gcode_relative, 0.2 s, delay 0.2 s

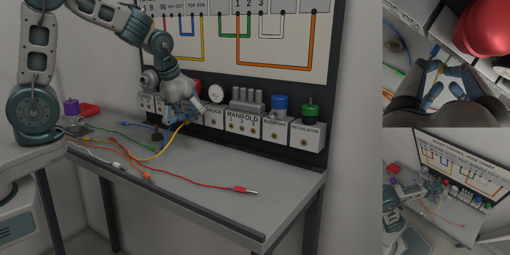R 633 -28 95, 37 1 -93, 4 -100 0, 26, tips 0 -25 161, 3 0 153, 0 20 124, -21 0 124. Base. Camera 60 -771 431, 57 74 -36, 78 -63 -5

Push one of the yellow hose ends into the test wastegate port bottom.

G91 G1 X4.8 Y1.0 Z-0.6 A1.1 B-5.8 C0.4 S11.7
